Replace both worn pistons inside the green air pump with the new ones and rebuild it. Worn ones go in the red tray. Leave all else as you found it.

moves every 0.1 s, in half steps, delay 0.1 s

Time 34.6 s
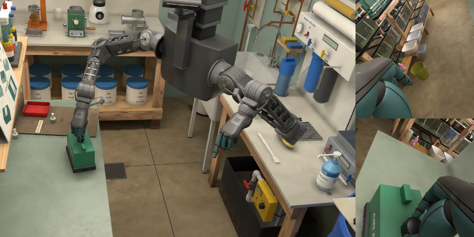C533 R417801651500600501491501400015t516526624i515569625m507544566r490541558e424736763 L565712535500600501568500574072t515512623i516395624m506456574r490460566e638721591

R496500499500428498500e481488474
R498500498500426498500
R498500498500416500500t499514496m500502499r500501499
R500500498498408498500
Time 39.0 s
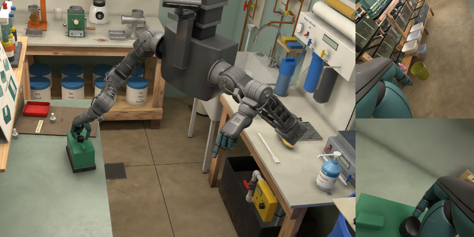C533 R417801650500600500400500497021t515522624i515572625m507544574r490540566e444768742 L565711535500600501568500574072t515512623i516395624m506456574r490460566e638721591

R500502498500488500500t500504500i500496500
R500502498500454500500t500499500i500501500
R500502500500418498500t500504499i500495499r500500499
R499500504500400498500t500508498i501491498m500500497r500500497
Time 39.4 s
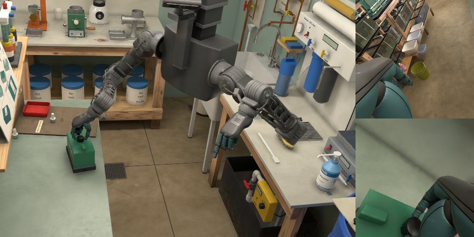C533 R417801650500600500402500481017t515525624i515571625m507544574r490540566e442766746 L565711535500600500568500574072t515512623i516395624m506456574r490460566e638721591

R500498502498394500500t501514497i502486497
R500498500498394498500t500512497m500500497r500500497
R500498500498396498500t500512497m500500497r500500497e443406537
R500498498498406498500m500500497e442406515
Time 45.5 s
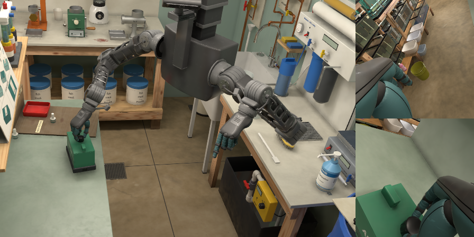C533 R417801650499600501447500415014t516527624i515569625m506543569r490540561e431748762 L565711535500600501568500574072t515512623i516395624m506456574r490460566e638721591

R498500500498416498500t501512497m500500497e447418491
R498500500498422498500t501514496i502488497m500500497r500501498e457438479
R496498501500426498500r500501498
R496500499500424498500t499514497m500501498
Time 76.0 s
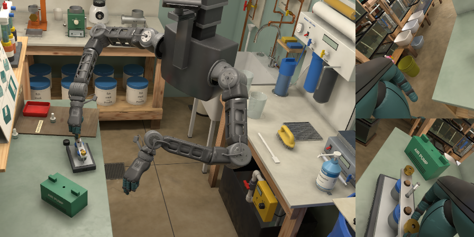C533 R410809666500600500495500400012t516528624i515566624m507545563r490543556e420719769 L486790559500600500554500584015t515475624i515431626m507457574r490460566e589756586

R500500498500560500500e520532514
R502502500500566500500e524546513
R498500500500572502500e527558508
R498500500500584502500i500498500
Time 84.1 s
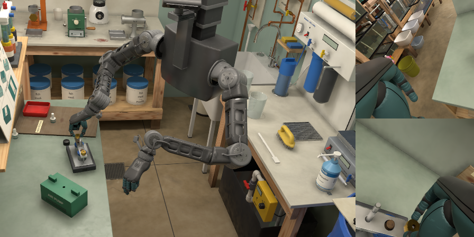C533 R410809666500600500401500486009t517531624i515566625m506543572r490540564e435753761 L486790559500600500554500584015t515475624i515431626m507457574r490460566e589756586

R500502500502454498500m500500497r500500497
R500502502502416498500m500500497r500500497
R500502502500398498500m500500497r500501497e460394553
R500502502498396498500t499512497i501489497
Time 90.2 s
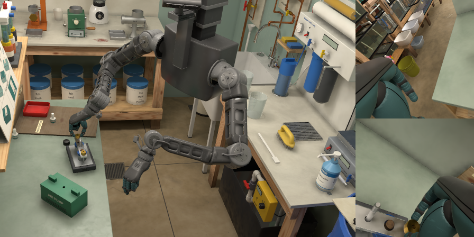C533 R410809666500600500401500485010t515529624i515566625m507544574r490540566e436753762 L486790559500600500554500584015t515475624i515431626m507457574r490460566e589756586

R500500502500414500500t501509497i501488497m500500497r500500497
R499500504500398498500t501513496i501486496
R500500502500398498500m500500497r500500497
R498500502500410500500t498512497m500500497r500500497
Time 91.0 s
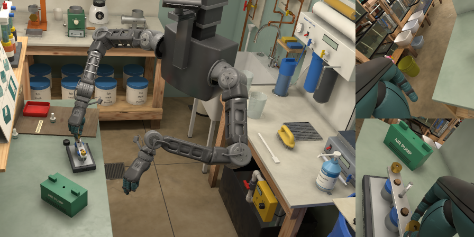C533 R410809666500600500478500402008t516531624i515563625m507544568r490541560e424724772 L486790559500600500554500584015t515475624i515431626m507457574r490460566e589756586

R494500501500444500500m500500497r500501498
R494500501500442500500
R494500501500438500500t497512496m500500497r500501498
R494500499500434500500
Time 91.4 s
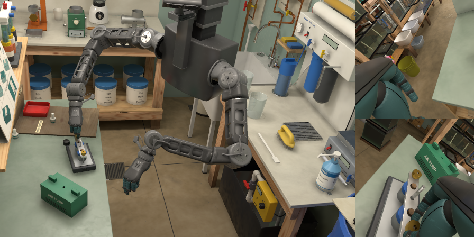C533 R410809666500600501515501401007t517531624i515563625m507544565r490542557e421722768 L486790559500600500554500584015t515475624i515431626m507457574r490460566e589756586

R494500499498426500500
R494500499500412500500
R495498497500400500500
R495498497500394498500
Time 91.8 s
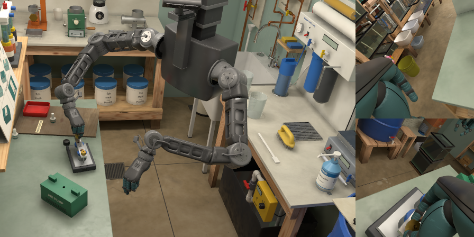C533 R410809666500600500564500423007t517532624i515564625m507544563r490542556e419728761 L486790559500600500554500584015t515475624i515431626m507457574r490460566e589756586

R497500495500394498500e483532407
R497500495500394500500t496511496i502487496m500501500r500501500
R497498495500394500500
R499498496502394500500
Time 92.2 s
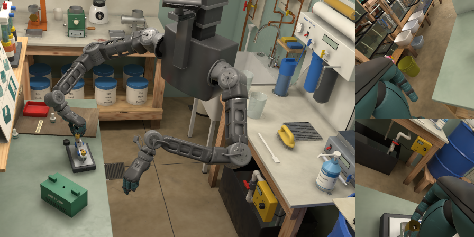C533 R409809667500600499600500500007t516532623i515564625m507544563r490543556e416735744 L486790559500600500554500584015t515475624i515431626m507457574r490460566e589756586

R499498496502410500500
R501498494500450498500
hold
R503498496500496500500
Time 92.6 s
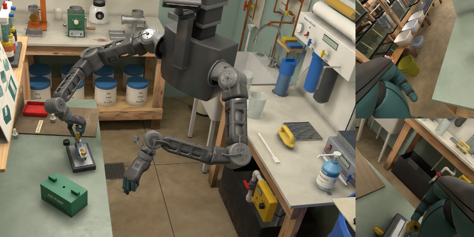C533 R409809667500600500588500548008t515531623i515563625m507545563r490543556e416737732 L486790559500600500554500584015t515475624i515431626m507457574r490460566e589756586

hold
hold
R501500496500502500500t498507498i501493498
R501500496500510500500t500501500i500499500
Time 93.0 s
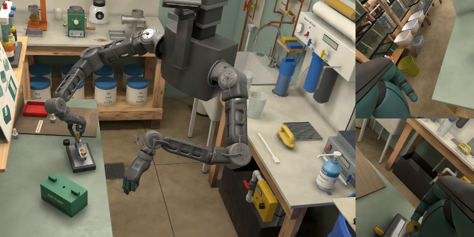C533 R409809667500600500587500549008t515531623i515563625m507545563r490543556e416737731 L486790559500600500554500584015t515475624i515431626m507457574r490460566e589756586

R503498496500544500500t500498500i500502500e499494524
R503500496500582500500
R501500496500602500500
R500500498500606500500
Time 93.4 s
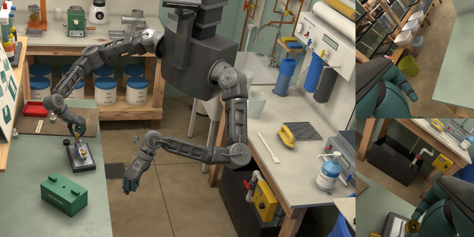C533 R409809666500600500598500519012t515529624i515566625m507545563r490543556e416736737 L486790559500600500554500584015t515475624i515431626m507457574r490460566e589756586

R500498500500606502500
R500500502500604502500e512464588
R500500500498604502500
R500500500498602500500i500498500
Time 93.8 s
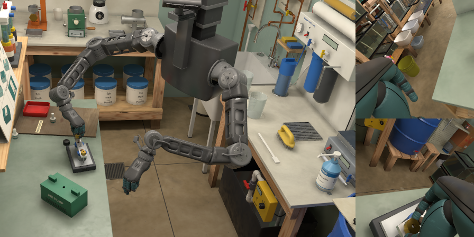C533 R409809666499600501577501437012t515529623i515566625m507545563r490543556e418732754 L486790559500600500554500584015t515475624i515431626m507457574r490460566e589756586

R502498500498588500500
R500500500498574502500
R500500500500566502500i500498499
R502500500500562500500
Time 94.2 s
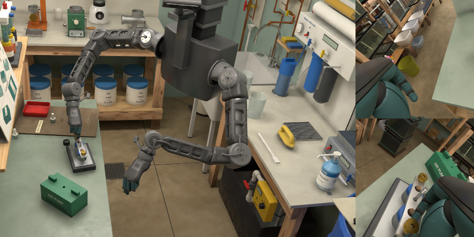C533 R409809666500600501525501403012t514528624i515566625m507545563r490543556e421724767 L486790559500600500554500584015t515475624i515431626m507457574r490460566e589756586

R502500500498558500500i500498499
R502500500498556500500e513506517
R502500498500558500500e519526516
R502500498500566500500e526544514
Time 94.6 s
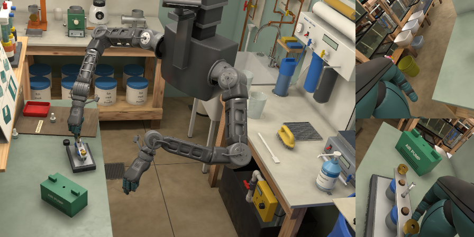C533 R410809666500600500483500401012t514528624i515565624m507545563r490543556e422722771 L486790559500600500554500584015t515475624i515431626m507457574r490460566e589756586

R498500500500572502500
R498500500500580502500e529564500
R496498499500592502500
R500500500500602502500i501499500
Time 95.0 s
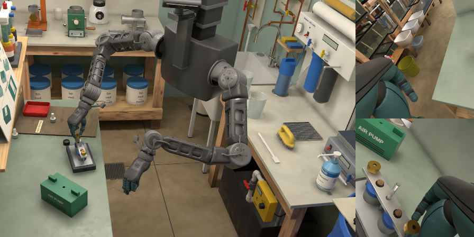C533 R410809666500600500433500426012t514528624i515565624m507545563r490543556e428732773 L486790559500600500554500584015t515475624i515431626m507457574r490460566e589756586

R500500500500606502500
R500500500500590502500
R502500498502550500500t501501500
hold
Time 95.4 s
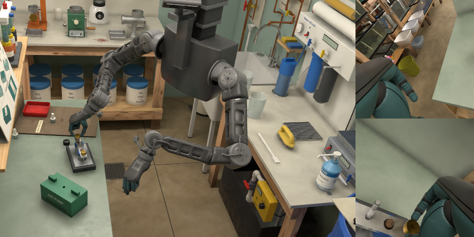C533 R410809666500600499401500484012t514528624i516566625m507545563r490543556e437753764 L486790559500600500554500584015t515475624i515431626m507457574r490460566e589756586

Ri499498500
hold
Rt500502501i499503501m499499511r500497510
R500500500500498500500
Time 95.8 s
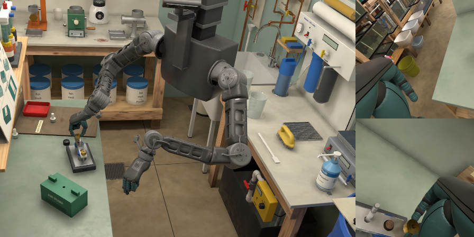C533 R410809666500600500401500487012t515529624i515566625m507545563r490543556e437755762 L486790559500600500554500584015t515475624i515431626m507457574r490460566e589756586

R500500500500496500500t500503500
R500500500500494500500t500502499i500496499
R500500500500480500500t500507498i501490498m500500499r500500499e487474516
R498500500500442500500t501512496i502485496m500500497r500500497
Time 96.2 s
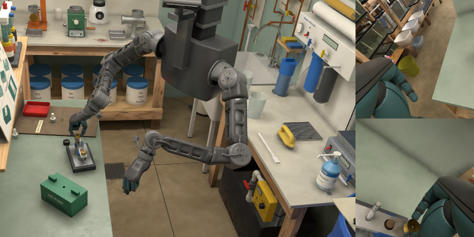C533 R410809666500600500402500482010t515530624i515567625m506544574r490540566e437755762 L486790559500600500554500584015t515475624i515431626m507457574r490460566e589756586

R498500502500410500500t501513496i502486496
R500500502500398498500m500500497r500500497
R500500500500400498500i502488497m500500497r500500497
R500500500498412498500m500500497
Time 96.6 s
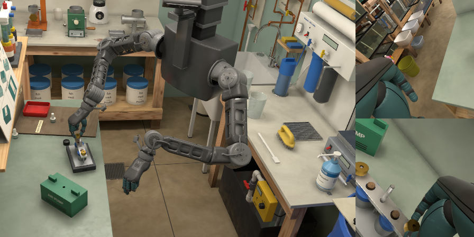C533 R410809666500600501432501427008t516531624i515565625m506544570r490540562e430738771 L486790559500600500554500584015t515475624i515431626m507457574r490460566e589756586

R500500500498422498500m500500497r500501497e469434500
R498500500498430498500e469444490
R496500501498440500500t500511497i501490497m500500497r500501497e475458485
R498500502500444500500t500512497i501489497m500500497
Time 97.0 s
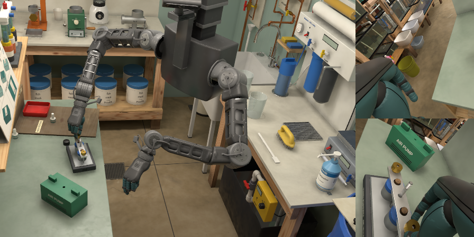C533 R410809666500600500481500402008t516531624i515564625m506544567r490541559e424724772 L486790559500600500554500584015t515475624i515431626m507457574r490460566e589756586

R498500502500446500500t500513496i502488497r500501498
R498502500500442498500m500501498
R498502500500436498500r500501499
R498500498500432498500
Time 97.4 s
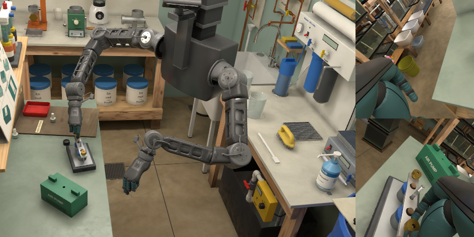C533 R410809666500600500523500403008t516532624i516565625m506544563r490542556e421722769 L486790559500600500554500584015t515475624i515431626m507457574r490460566e589756586

R498500500500424500500
R498502500500410500500
R498502500502398498500
R500502500502394498500e483538413
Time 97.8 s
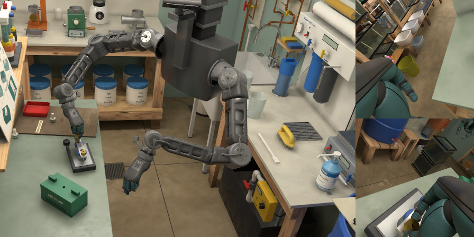C533 R409809666500600499574500433008t517532624i516565625m506545563r490543556e419729760 L486790559500600500554500584015t515475624i515431626m507457574r490460566e589756586

R500502500502394500500
R500502500502394500500
R500502500502394500500
R500502502504394501500
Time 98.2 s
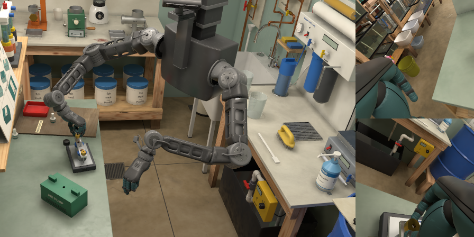C533 R409809666500600499600500504008t516532624i516565625m506545563r490543556e417736743 L486790559500600500554500584015t515475624i515431626m507457574r490460566e589756586

R500502502504418501500e494500442
R500500500504458501500
hold
hold
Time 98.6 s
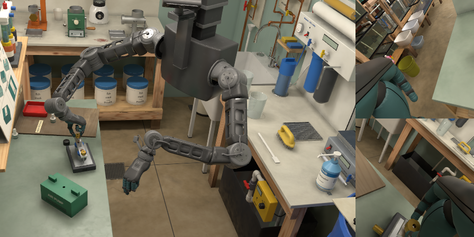C533 R409809666500600500587500549008t515532623i516565625m506545563r490543556e416736731 L486790559500600500554500584015t515475624i515431626m507457574r490460566e589756586

hold
hold
R502502502
hold
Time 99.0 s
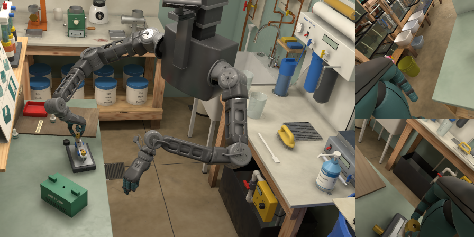C533 R409809666500600500587500549008t514532623i516565625m506545563r490543556e416736731 L486790559500600500554500584015t515475624i515431626m507457574r490460566e589756586

hold
hold
R500498502
R500494502
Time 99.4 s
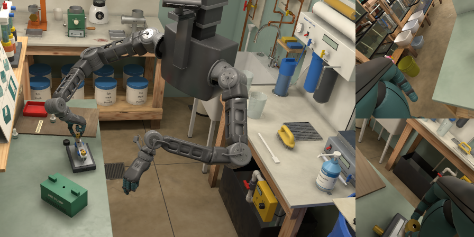C533 R409809666500600500587500549008t514532623i516565625m506545563r490543556e416736731 L486790559500600500554500584015t515475624i515431626m507457574r490460566e589756586

R500492502t503512497i501487496
hold
hold
hold
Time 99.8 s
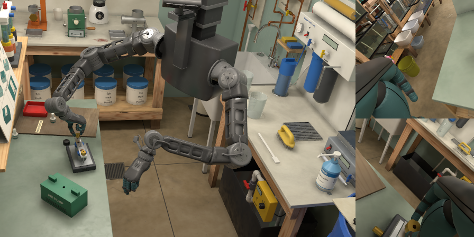C533 R409808666500600500587500549008t514531624i515565625m506545563r490543556e416736732 L486790559500600500554500584015t515475624i515431626m507457574r490460566e589756586

R500486500t503515495i502486495
R502474502500502500500i503485495
R503470513500512500500t503517495i502484495
R507478526500526500500
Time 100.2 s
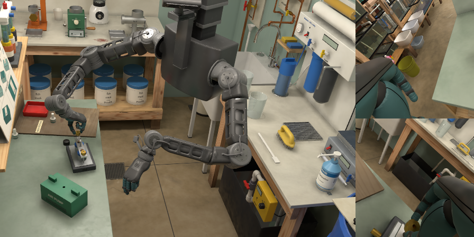C533 R409804667500600500588500548008t515532624i515565625m506545563r490543556e415735732 L486790559500600500554500584015t515475624i515431626m507457574r490460566e589756586

R511504543500546500500
R517534557500562500500
R518562561500564500500
R517576555498558500500
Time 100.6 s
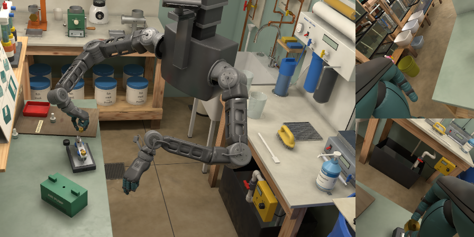C533 R412807677499600501599501513008t515532624i515565625m506545563r490543556e416733746 L486790559500600500554500584015t515475624i515431626m507457574r490460566e589756586

R516582550498554500500
R513578548498550500500
R507566534500534500500
R505552517500518500500e505506505
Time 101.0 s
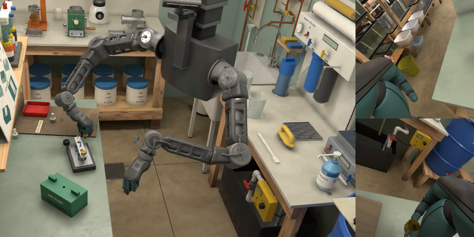C533 R415825687500600500597500475008t515532624i515565625m506545563r490543556e421733760 L486790559500600500554500584015t515475624i515431626m507457574r490460566e589756586

R504534503
R500518502
R498508500
R500502500
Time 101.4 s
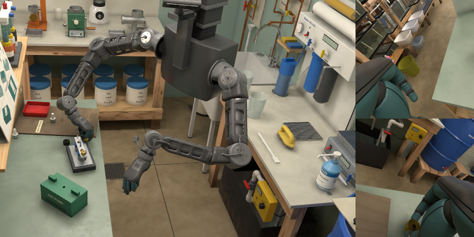C533 R415831689500600500595500470008t515532624i515565625m506545563r490543556e421734760 L486790559500600500554500584015t515475624i515431626m507457574r490460566e589756586

hold
hold
Rt502512497i502487497
R500502500t501504499i501496499
Rt500499500i500501500
